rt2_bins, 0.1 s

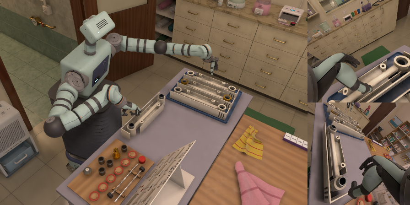R 422 -212 989, -1 0 -100, 91 42 -1, 25, tips 14 13 91, 14 65 92, 5 37 62. L 749 380 974, 31 -16 -94, -17 -98 11, 66, tips 13 0 104, 18 -79 105, 3 -79 105. Base. Camera 821 -1034 1968, -23 68 -69, 93 36 4

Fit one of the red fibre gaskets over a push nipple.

0 128 128 128 128 128 128 175 128 128 128 128 128 128 128 128 128 128 128 128 128 128 128 46 128 128 128 128 128 128 128 128 128 128 128 128
